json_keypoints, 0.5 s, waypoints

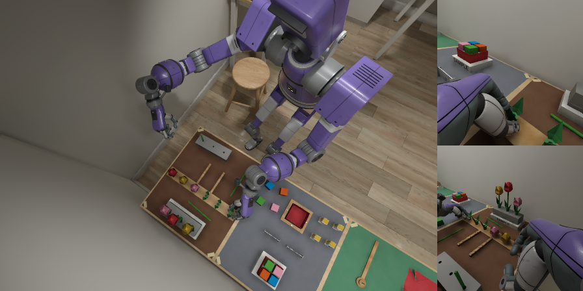R 530 -218 166, -27 41 -87, 83 56 0, 9, tips 18 30 107, 18 64 108, 6 43 74, -10 40 66. L 582 199 24, 62 -27 -74, -40 -92 0, 3, tips 15 -33 125, 16 -60 125, 6 -44 73, -10 -40 65. Base. Camera 601 190 998, -19 -26 -95, -74 67 -4
{"right": {"points": [563.2, -267.3, 270.5, 518.4, -225.8, 166.2, 542.2, -209.8, 166.3], "thumb": [17.7, 30.3, 106.5], "index": [17.8, 64.4, 108.1], "middle": [6.4, 43.4, 74.0], "ring": [-9.9, 40.2, 65.7]}, "left": {"points": [508.6, 231.5, 113.3, 577.7, 188.4, 24.4, 587.1, 209.8, 24.4], "thumb": [15.0, -33.4, 124.6], "index": [15.6, -59.8, 125.2], "middle": [6.2, -43.9, 72.9], "ring": [-10.0, -40.2, 64.6]}, "base": [0.0, 0.0, 0.000]}

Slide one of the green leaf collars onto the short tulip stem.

{"right": {"points": [563.2, -267.2, 270.6, 518.4, -225.8, 166.3, 542.2, -209.8, 166.4], "thumb": [17.8, 30.6, 107.1], "index": [17.5, 63.6, 108.0], "middle": [6.3, 43.4, 74.1], "ring": [-9.9, 39.8, 65.3]}, "left": {"points": [508.0, 228.9, 167.7, 567.9, 174.6, 78.4, 579.8, 191.4, 78.5], "thumb": [15.8, -44.6, 121.4], "index": [17.0, -50.2, 122.6], "middle": [6.3, -44.1, 67.3], "ring": [-10.0, -40.2, 58.9]}, "base": [0.2, 0.0, 0.000]}
